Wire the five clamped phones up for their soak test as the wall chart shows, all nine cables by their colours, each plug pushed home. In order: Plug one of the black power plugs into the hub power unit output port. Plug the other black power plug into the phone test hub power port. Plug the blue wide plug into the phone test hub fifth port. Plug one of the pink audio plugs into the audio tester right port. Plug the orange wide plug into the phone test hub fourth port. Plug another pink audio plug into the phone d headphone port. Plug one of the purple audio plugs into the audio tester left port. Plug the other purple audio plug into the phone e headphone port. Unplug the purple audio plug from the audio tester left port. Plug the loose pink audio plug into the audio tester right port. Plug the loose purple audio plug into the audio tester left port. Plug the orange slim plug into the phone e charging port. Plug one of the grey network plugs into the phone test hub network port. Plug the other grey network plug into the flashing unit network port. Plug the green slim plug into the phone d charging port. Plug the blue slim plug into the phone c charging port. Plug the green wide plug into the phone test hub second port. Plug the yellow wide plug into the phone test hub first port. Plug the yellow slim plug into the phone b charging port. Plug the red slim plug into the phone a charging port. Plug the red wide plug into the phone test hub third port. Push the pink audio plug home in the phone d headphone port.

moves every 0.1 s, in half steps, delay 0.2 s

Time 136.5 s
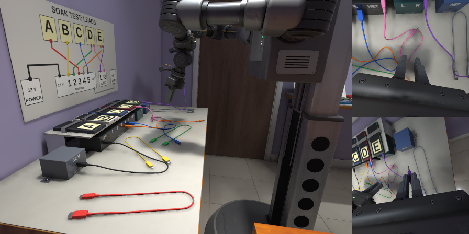C516 R492526556457587478516531594008e569456609 L485551497466592520551500586019e494464429

L451530498519546522500
L464548508522546520500
L475562517522544519500
L481566522521540516500
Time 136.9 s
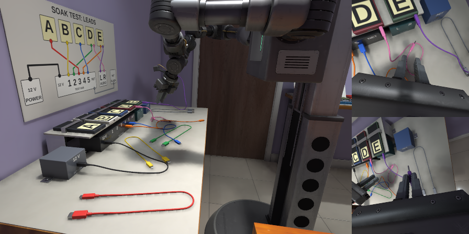C516 R492526556457587478516531594008e569456609 L475555497463583542575500566019e489471412

L487558518516526509500e501556472
L494542515509512504500e504540491
L499522508504504502500e504520502
hold
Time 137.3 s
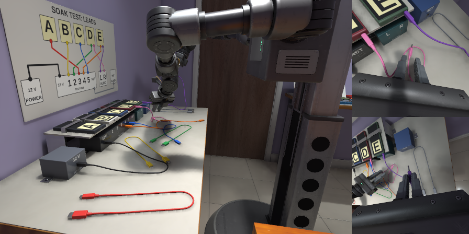C516 R492526556457587478516531594008e569455609 L472566500466575557586500551019e488482405

hold
hold
L494512508500500500497
L487524518
L483532528
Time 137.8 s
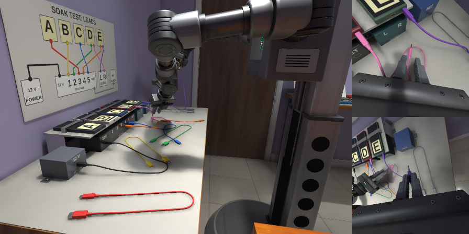C516 R492526556457587478516531594008e569455609 L472567500466574558587500550019e489484406

L485530528
L488526523
L493522516
L493514512
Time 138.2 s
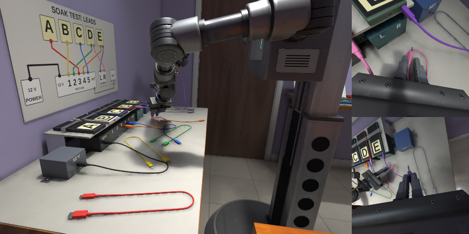C516 R492526556457587478516531594008e569455609 L469573506467575558587500550016e491489411

L496510509
L498506505
hold
hold
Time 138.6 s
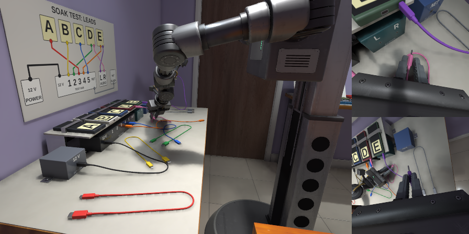C516 R492526556457587478516531594008e569455609 L468576508466574558587500550016e491491414

L498500499
hold
L498500499501502498484
hold
L500500500500500500500
hold
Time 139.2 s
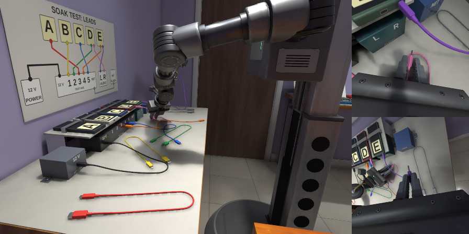C516 R492526556457587478516531594008e569455609 L467577508467574558587500550016e491491413

hold
hold
hold
hold
L505494493
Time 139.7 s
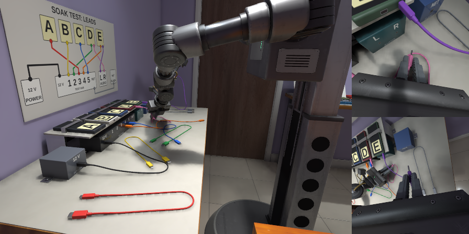C516 R492526556457587478516531594008e569455609 L467577508467574558587500550011e491491414

L512488488
L518490479
L520498478
L514506482
L508510492500500500510
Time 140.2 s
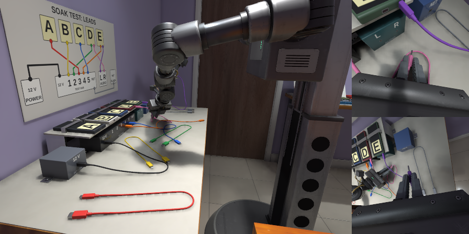C516 R492526556457587478516531594008e569455609 L470575505467574558587500550011e490490410

L503510497500500500508
hold
hold
hold
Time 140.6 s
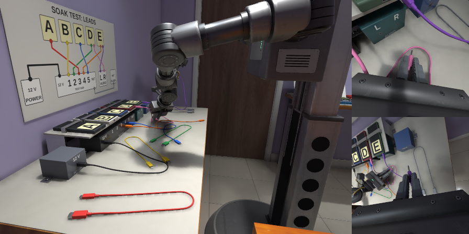C516 R492526556457587478516531594008e569455609 L471577504467574558587500550018e491491409

hold
hold
L500502500
hold
L500502500
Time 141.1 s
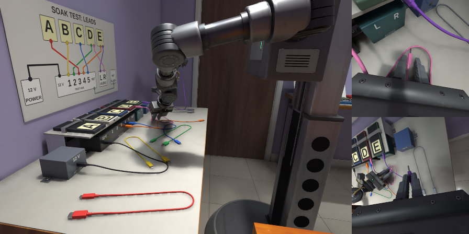C516 R492526556457587478516531594008e569455609 L471577504467574558587500550019e491491409

hold
hold
L497500503
L494500504500500500481
hold
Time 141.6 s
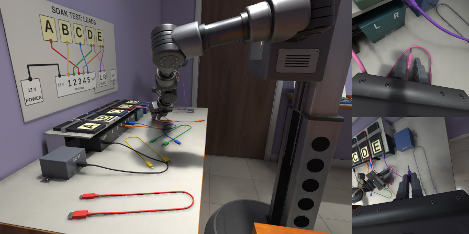C516 R492526556457587478516531594008e569455609 L471577504467574558587500550019e491491409

hold
hold
hold
hold
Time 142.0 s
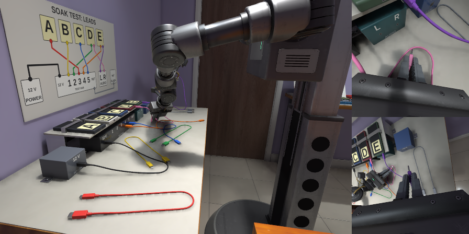C516 R492526556457587478516531594008e569455609 L471577504467574558587500550008e491491410

hold
L503498493
L508496486
L510496483
L510494483
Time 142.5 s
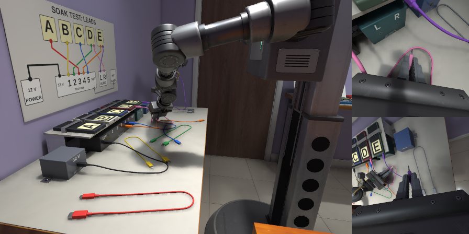C516 R492526556457587478516531594008e569455609 L471577503467574558587500550008e490491408

L505484489
L502472495501500498500
L500462500503496497500
L499460502506488496500
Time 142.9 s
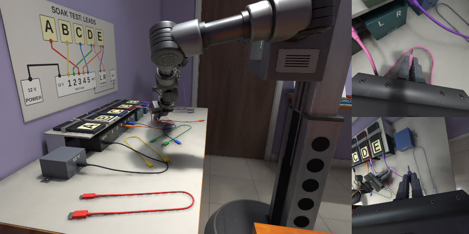C516 R492526556457587478516531594008e569455609 L472574501467574558587500550008e490489406

L495472507509478495500
L491488509510472491500e502508510
L487498514513468490500e505518513
L485500513513466490500e507524514
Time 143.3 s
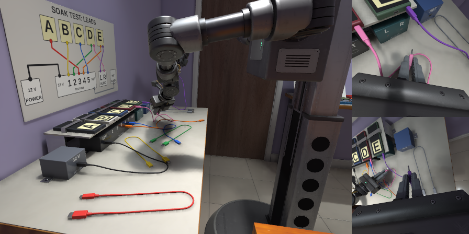C516 R492526556457587478516531594008e569455609 L472568502462573558579493560008e489488405

L485500513515466491500e508526512
L485500513515466491500
L485498513515466491500
L487498514513466490500
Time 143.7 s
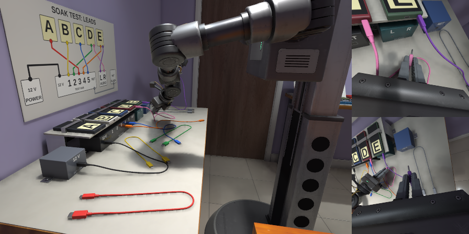C516 R492526556457587478516531594008e569455609 L469568504454570555563482576008e491492408

L487500514513466490500
L487500514513466490500
L485500513513466490500
L485498513513468490500
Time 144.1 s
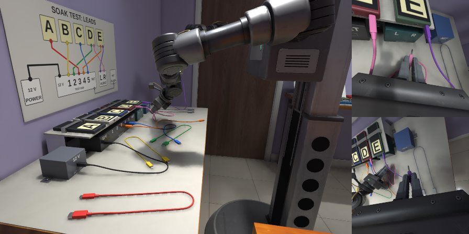C516 R492526556457587478516531594008e569455609 L465568508445568548539469587008e493498412

L487498514514468493500
L488502512512468492500
L490510513509478495500
L490520513
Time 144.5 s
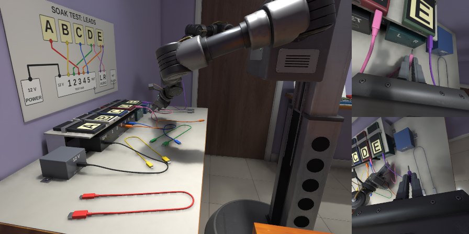C516 R492526556457587478516531594008e569455609 L463568510440568543520461590008e496503416

L493522510
L498516505
hold
hold
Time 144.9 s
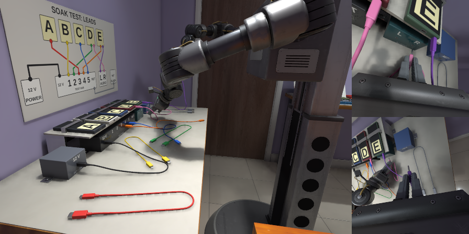C516 R492526556457587478516531594008e569455609 L462572512439568541516459590008e498506420

hold
L495504502
L492506503
L494506504
L497502501
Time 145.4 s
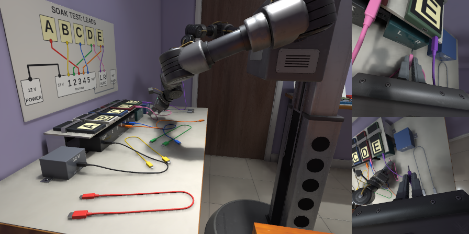C516 R492526556457587478516531594008e569455609 L461573512439568541516459590008e498506420

L496500500
L491500500
L486500502
L483500503
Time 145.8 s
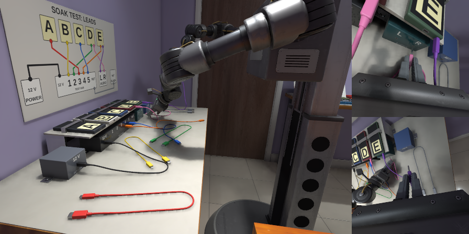C516 R492526556457587478516531594008e569455609 L460573513439568541516459590008e498506421

L483498503
L484498502
L481500503
L479500504
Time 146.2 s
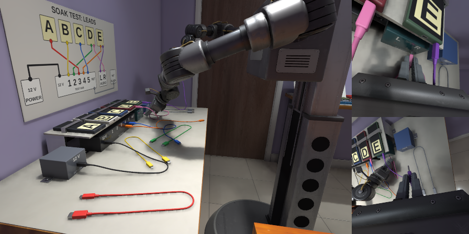C516 R492526556457587478516531594008e569455609 L457573513439568541516459590008e498505422

L477500503
L472500503
L472502503
hold
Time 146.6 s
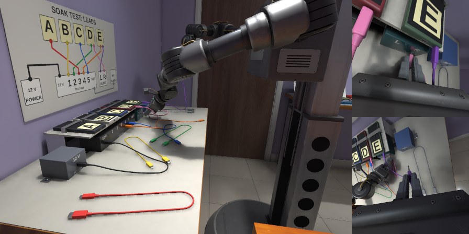C516 R492525555457587478516531594008e569455609 L456573513440569541516460590008e498505422

hold
hold
L481502503502498510500
L484502502502498514500
L481502503503498512500
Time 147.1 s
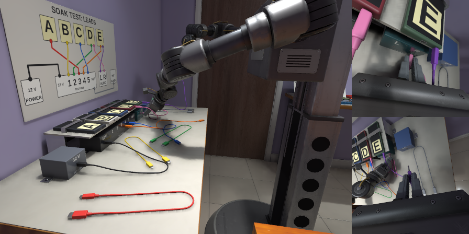C516 R492525556457587478516531594008e569455609 L456573513440569541516460590008e498505422

L477502503
L470504504
L465504504
hold
